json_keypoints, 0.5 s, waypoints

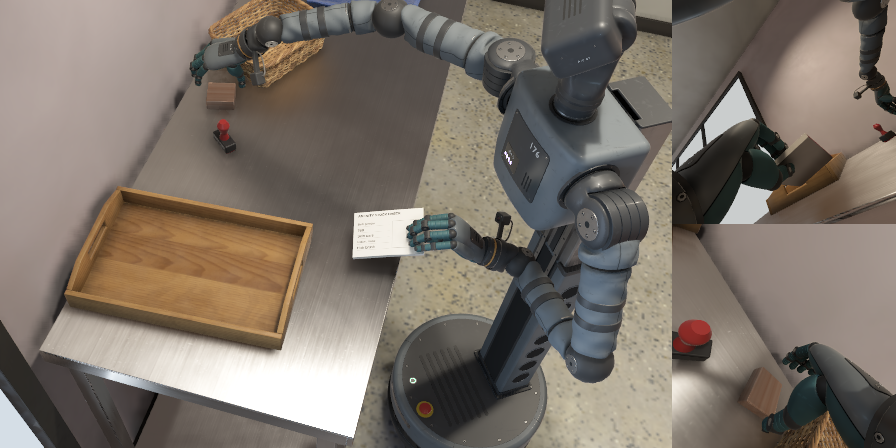R 542 -581 69, 0 -29 -96, 95 -30 9, 84, tips 15 -3 125, 21 96 126, 4 96 126, -12 97 122, -27 95 107. L 275 -41 84, 87 -38 -31, -28 13 -95, 3, tips 16 -38 124, 21 -57 125, 4 -55 125, -13 -51 121, -27 -53 109. Camera 749 701 1252, -23 -55 -80, -95 31 5
{"right": {"points": [542.8, -545.9, 184.1, 492.8, -565.6, 64.8, 591.7, -596.6, 73.9], "thumb": [15.0, -2.8, 124.8], "index": [21.0, 96.1, 125.6], "middle": [4.0, 96.4, 125.5], "ring": [-12.5, 97.3, 121.8], "little": [-27.0, 95.1, 106.5]}, "left": {"points": [169.8, 3.9, 121.0, 271.3, -39.9, 72.8, 277.8, -42.8, 94.7], "thumb": [16.1, -38.1, 124.0], "index": [20.7, -57.1, 125.3], "middle": [4.2, -55.2, 125.0], "ring": [-12.6, -51.4, 121.2], "little": [-27.4, -52.7, 109.4]}}

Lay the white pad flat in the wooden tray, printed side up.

{"right": {"points": [543.7, -546.0, 183.5, 493.7, -565.8, 64.3, 592.4, -596.7, 73.3], "thumb": [15.1, -2.8, 124.8], "index": [21.0, 96.3, 125.6], "middle": [4.0, 96.6, 125.5], "ring": [-12.5, 97.1, 121.9], "little": [-26.9, 95.1, 106.5]}, "left": {"points": [306.0, -30.0, 214.4, 400.4, -74.3, 154.1, 408.0, -78.2, 172.2], "thumb": [16.2, -60.3, 115.0], "index": [20.0, -41.2, 118.3], "middle": [4.5, -48.5, 121.8], "ring": [-11.9, -47.6, 119.4], "little": [-27.0, -53.1, 109.4]}}
